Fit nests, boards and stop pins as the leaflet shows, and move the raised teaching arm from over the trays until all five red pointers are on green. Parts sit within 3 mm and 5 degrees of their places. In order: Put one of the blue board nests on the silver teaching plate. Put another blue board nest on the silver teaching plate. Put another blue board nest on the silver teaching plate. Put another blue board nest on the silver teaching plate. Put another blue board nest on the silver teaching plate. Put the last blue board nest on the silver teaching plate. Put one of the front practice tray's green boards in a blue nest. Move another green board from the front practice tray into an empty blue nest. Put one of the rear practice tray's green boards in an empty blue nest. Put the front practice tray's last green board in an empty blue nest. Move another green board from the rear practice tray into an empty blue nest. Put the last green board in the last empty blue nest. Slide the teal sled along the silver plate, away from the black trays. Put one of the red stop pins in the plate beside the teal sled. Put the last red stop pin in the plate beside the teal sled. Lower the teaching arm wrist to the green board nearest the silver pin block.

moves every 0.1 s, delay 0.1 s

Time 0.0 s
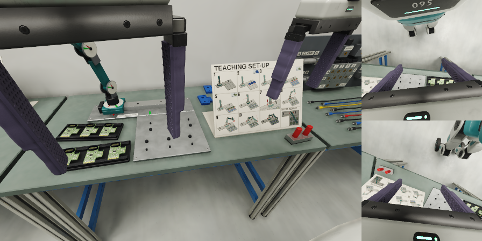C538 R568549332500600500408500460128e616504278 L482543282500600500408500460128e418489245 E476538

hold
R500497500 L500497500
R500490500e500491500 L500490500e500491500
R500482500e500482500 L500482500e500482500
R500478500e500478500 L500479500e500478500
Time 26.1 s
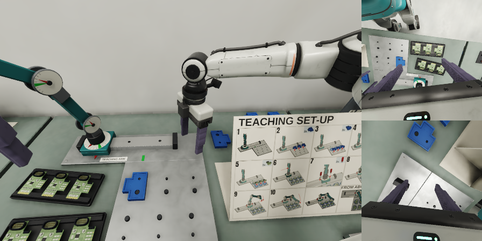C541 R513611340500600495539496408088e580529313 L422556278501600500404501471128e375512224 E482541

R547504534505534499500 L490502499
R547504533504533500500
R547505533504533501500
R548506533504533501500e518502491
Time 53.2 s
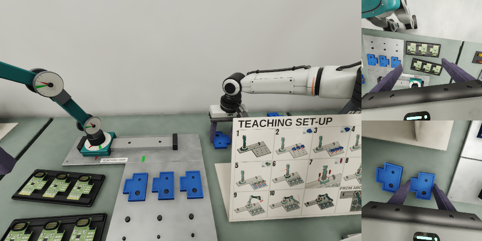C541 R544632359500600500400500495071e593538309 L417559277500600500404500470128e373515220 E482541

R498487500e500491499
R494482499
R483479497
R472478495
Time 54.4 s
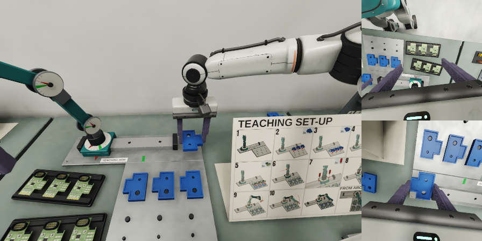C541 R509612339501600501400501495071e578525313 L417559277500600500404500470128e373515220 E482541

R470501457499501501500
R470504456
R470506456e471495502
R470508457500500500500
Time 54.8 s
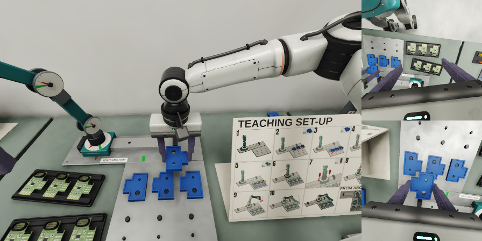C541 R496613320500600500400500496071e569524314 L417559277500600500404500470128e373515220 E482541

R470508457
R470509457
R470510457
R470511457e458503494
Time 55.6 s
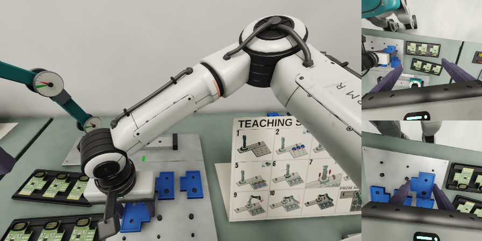C541 R470622284501600501400501496071e535525311 L417559277500600500404500470128e373515220 E482541

R490510487
R496506495
hold
R500501500500501500500
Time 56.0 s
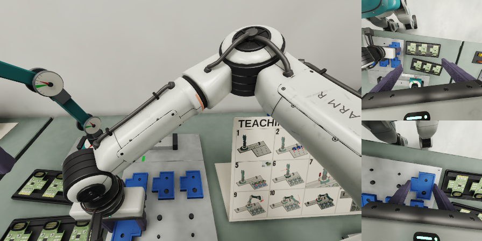C541 R466626279500600500400500496071e528528309 L417558277500600500404500470128e373515220 E482541

hold
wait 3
R500499499
R500500499
R500502500
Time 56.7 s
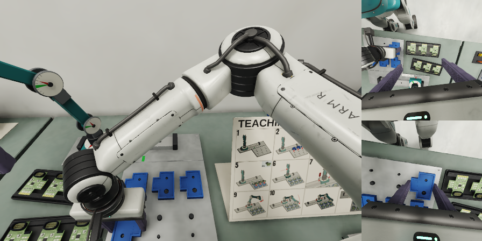C541 R466626278500600500400500497071e527528309 L417558277500600500404500470128e373515220 E482541

R500504500
R500505500
R500505500
R500504500
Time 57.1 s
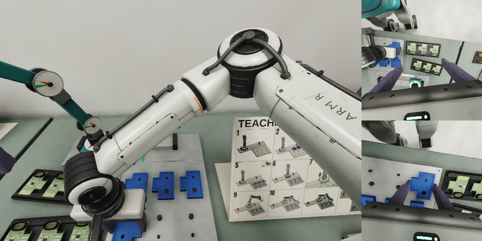C541 R466627278500600500400500497071e527529309 L417558277500600500404500470128e373515220 E482541

R500504501
R500503501
hold
hold
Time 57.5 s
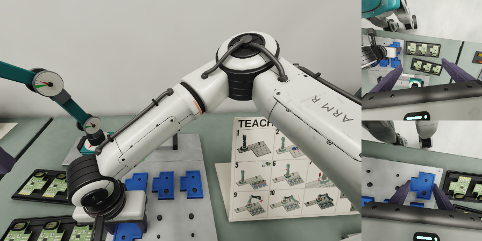C541 R466629278500600500400500497071e527530309 L417558277500600500404500470128e373515220 E482541

hold
R500501500500500500510
R500501500500500500507
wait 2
R500500500
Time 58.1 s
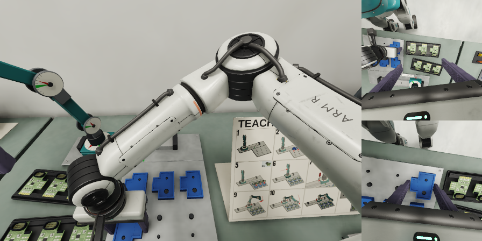C541 R466629279500600500400500497078e527530309 L417558277500600500404500470128e373515220 E482541

hold
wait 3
R500496500
R500492500
R500486500
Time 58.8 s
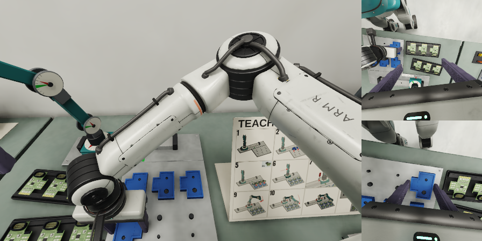C541 R466628279500600500400500497078e527530309 L417558277500600500404500470128e373515220 E482541

R500481500
R500477500
R500476500
R500480500
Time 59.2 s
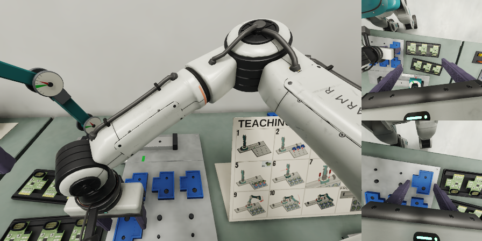C541 R466618279500600500400500497078e529525309 L417558277500600500404500470128e373515220 E482541

R500486500e502489498
R500493499
hold
hold
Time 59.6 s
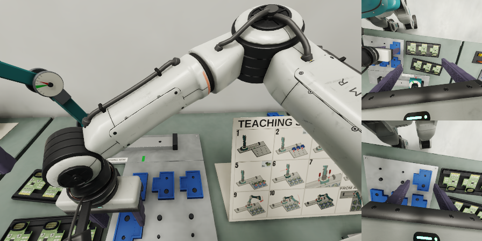C541 R466614278500600500400500497078e530522308 L417559277500600500404500470128e373515220 E482541

hold
B499500502
B498500510
B496500521
L499500499 B493500533
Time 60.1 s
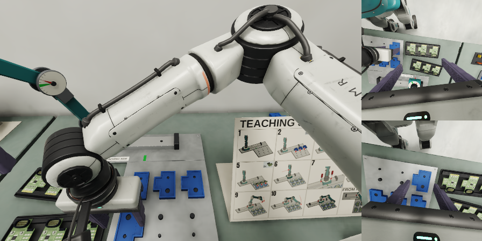C541 R466614278500600500400500497078e530522308 L417559277500600500404500470128e373515221 E482541

B490500543
B488499551
B487499559
R499500500 L500500499 B485499566
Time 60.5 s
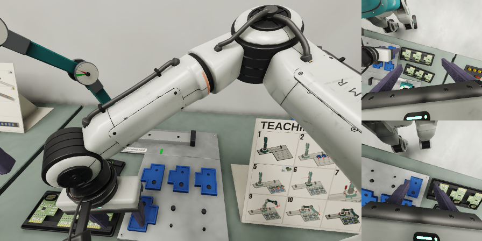C541 R466614278500600500400500497078e532522309 L416559277500600500404500470128e373515224 E482541

B484499572
B483499575
B483499577
B483499578
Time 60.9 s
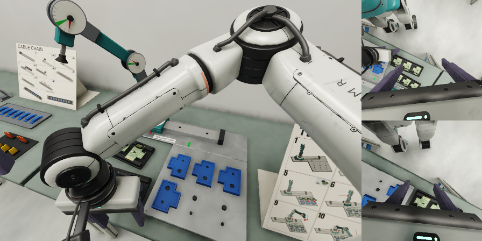C541 R466614278501600500400501497078e532522309 L416559277500600500404500470128e373515225 E482541

B483499576
B484499573
B485499569
B486499563
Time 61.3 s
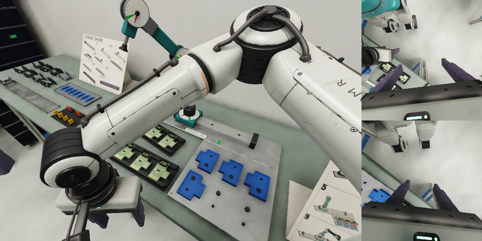C541 R466614278501600500400501497078e532522309 L416559277500600500404500470128e373515224 E482541

B487499555
B490499547
R501500500 B492500537
L501500502 B494500527
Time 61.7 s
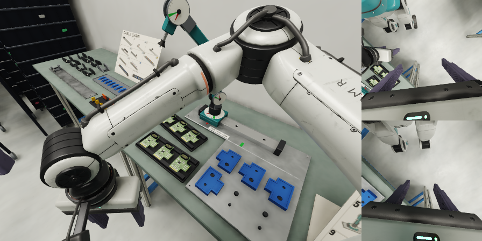C541 R466614278501600500400501497078e531522309 L416559277500600501404500470128e373515222 E482541

B496500516
R501500501 B497500504
R501500501 B490500491
B476500478
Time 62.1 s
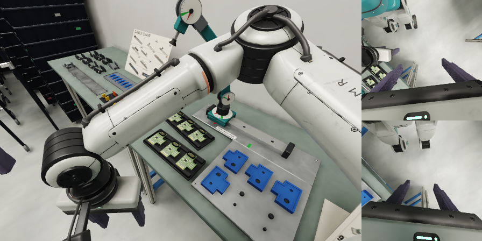C541 R466614278500600500400500497078e529522309 L417559277500600500404500470128e373515220 E482541

B462501467
L502498497 B450502458
R501499499 L501499500 B443503452
B442503449
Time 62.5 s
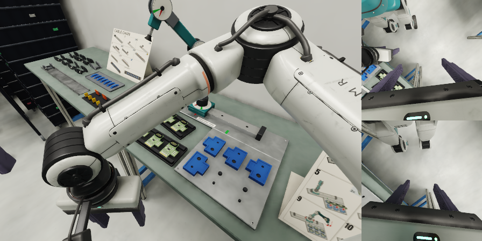C541 R466614278500600500400500497078e527522312 L417559277500600500404500470128e372515221 E482541

B445502452
B452502458
B462501467
B476501478
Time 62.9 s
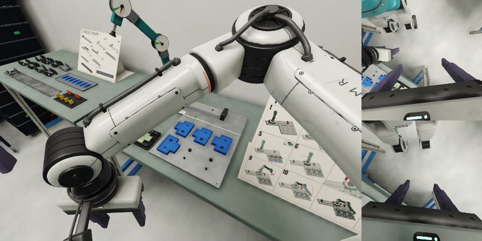C541 R466614279500600500400500497078e528522311 L417558277500600500404500470128e372515221 E482541

R499501501 L499501501 B491500490
L498501501 B507500491
B522500480
L500501503 B535499464
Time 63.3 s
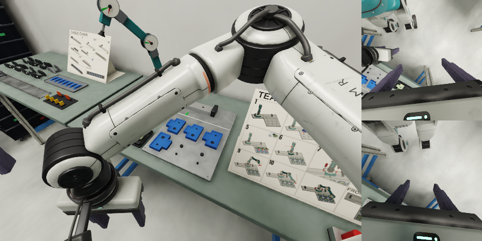C541 R466614279500600501400500497078e530522308 L416558277500600501404500470128e373515219 E482541

B546498451
B554497442
L501500502 B559496437
B559496436
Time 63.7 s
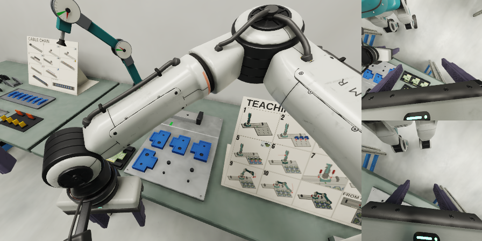C541 R466614279500600500400500497078e529522306 L417559277500600500404500470128e374515214 E482541

B556497439
B549498446
B540498457
B527499471
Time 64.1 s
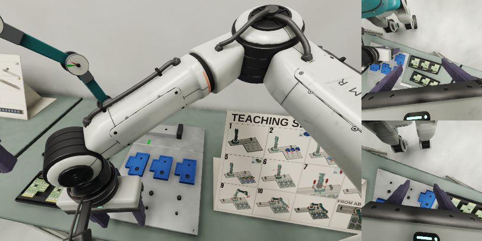C541 R466614278500600500400500497078e529522306 L417559277500600500404500470128e374515216 E482541

L500499497 B513499486
L499499496
hold
hold
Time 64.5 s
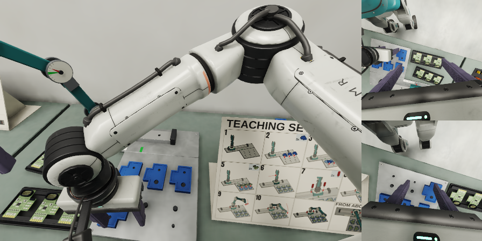C541 R466614278500600500400500497078e530522309 L417558277500600500404500470128e373515221 E482541

hold
hold
hold
hold
E510507
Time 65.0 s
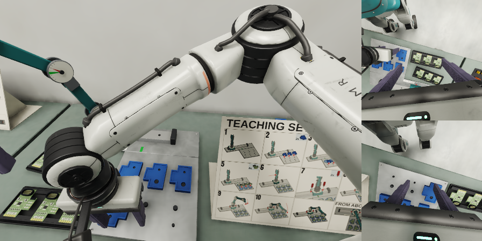C541 R466614278500600500400500497078e530522309 L417558277500600500404500470128e373515220 E482541

E528520
E542530
E540529
hold
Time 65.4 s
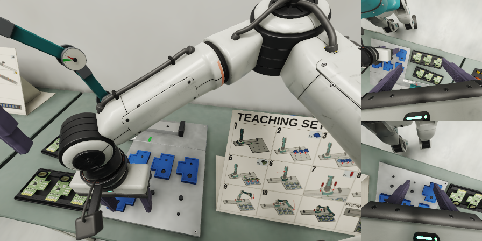C545 R471613282500600500400500506078e537520306 L421557285500600500402500479128e373514232 E488545

hold
hold
hold
hold
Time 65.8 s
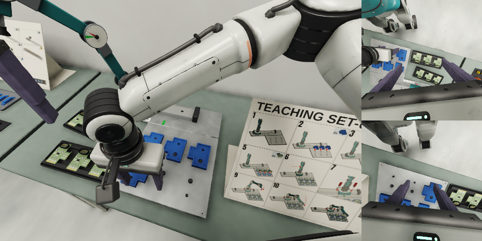C549 R476611285500600500401500515078e544519303 L427556292500600500401500488128e374512244 E493549

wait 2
R506498505500498500500
R514496512500495500527
R524493521500491500500
R533491528500488500500
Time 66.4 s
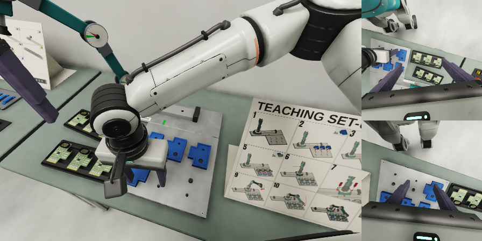C549 R479610287500600500401500511078e548519303 L427556292500600500401500488128e374512244 E493549

R539489533500486500500
R541489535500486500500e546497498
R541489535500485499500e544496495
R541489535500485499500
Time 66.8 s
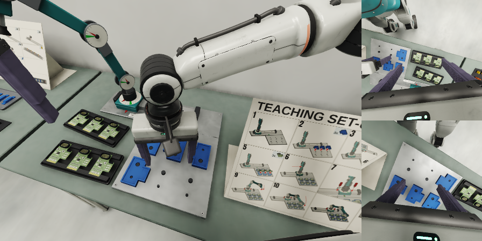C549 R495606301499600500400499491105e567518304 L427555292500600500401500488128e374512244 E493549

R541490535500485499500
R542490535500485499500
R542491535500485499500
R542492535500485500500e529502489
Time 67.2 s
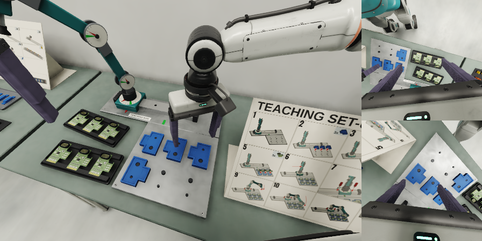C549 R513601316500600500405500469105e585519300 L427555292500600500401500488128e374512244 E493549

R542495534501485500500
R543497533501485499500
R545502531500485499500
R545507529500485499500
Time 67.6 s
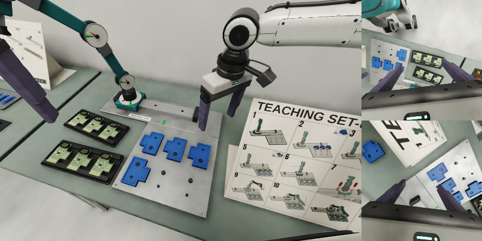C549 R532599331500600500415500448105e598521295 L427555292500600500401500488128e374512244 E493549

R546513525501485499500e520509489
R547518520501485500500e520509488
R548521512500485500500
R549523506501485499500
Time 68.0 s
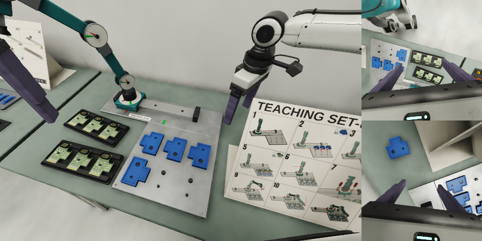C549 R553604341500600500429499430105e607526290 L427556292500600500401500488128e374512244 E493549

R549524502501485499500
R549524499500485500500
R547525497500486500500e520509480
R543523496501487499500
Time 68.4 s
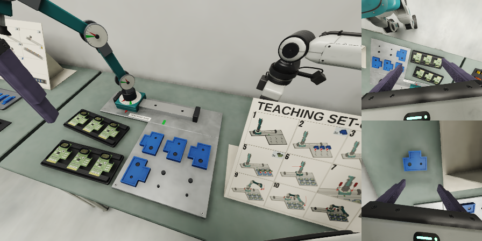C549 R574614343500600500446499416105e617533283 L427555292500600500401500488128e374512244 E493549

R531517497501490499500
R520511498500494500500
R510505499500497500500
hold
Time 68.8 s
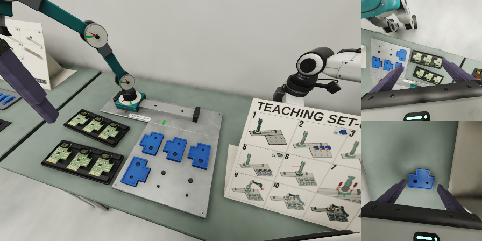C549 R588623341500600500460500408105e622536277 L427556292500600500401500488128e374512244 E493549

hold
hold
R500500500
hold
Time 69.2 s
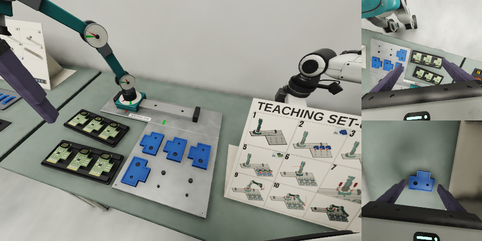C549 R589623341500600500461500408105e623536276 L427556292500600500401500488128e374512244 E493549

hold
R500502500
R500504500
R499507500
R499509500
R500510500
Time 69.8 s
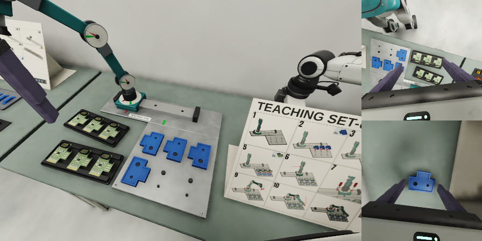C549 R589625341500600500461500408105e622536276 L427556292500600500401500488128e374512244 E493549

R500510500
R500507500
R500504500
R500502500
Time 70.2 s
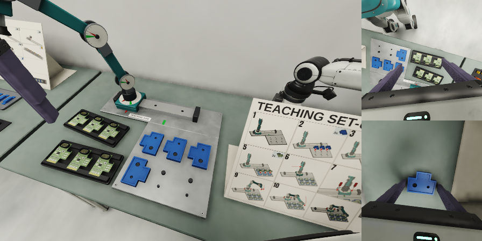C549 R589628341500600500461500408105e622538277 L427556292500600500401500488128e374512244 E493549

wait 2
R500500500500500500460
R500500500500500500460
R500500500500500500460
hold
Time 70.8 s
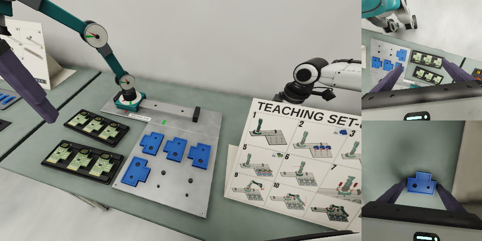C549 R589629341500600500461500408105e622538277 L427556292500600500401500488128e374512244 E493549

R500500500500500500460
R500500500500500500490
R500500500500500500490
R500500500500500500490
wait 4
R500497500
R500492500
R497486501
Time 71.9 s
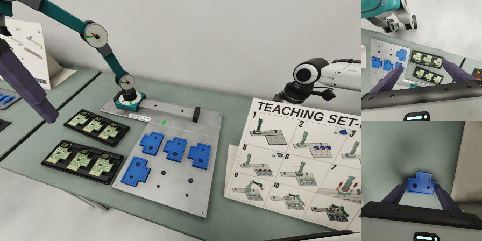C549 R589629341500600500461500408089e622538277 L427556292500600500401500488128e374512244 E493549

R492482501
R480479503
R467479505500499500500e486489516
R456481507e480488521
